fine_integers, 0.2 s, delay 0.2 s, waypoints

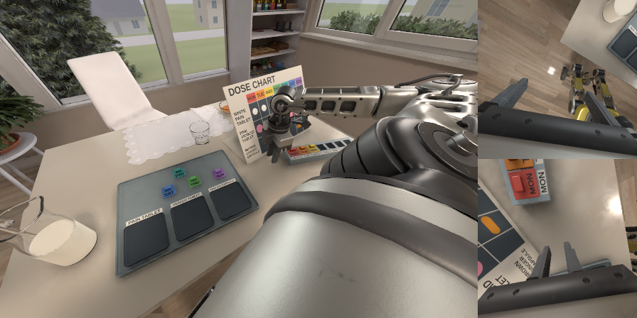R 275 -442 830, 0 0 -100, -88 48 0, 26. L 221 337 1108, 0 0 -100, 0 -100 0, 110. Base. Head -48 46. Camera 94 -60 1234, 47 -52 -72, -74 -67 0
27548,-44163,83029,16012,-26992,-26,2637,22129,33713,110756,-31415,6,-20,11000,0,0,0,-8394,7997

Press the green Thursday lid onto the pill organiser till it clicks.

32631,-35835,83048,16062,-27007,-100,2637,22139,33717,110740,-31419,4,-19,11000,8,-6,4,-8386,7997
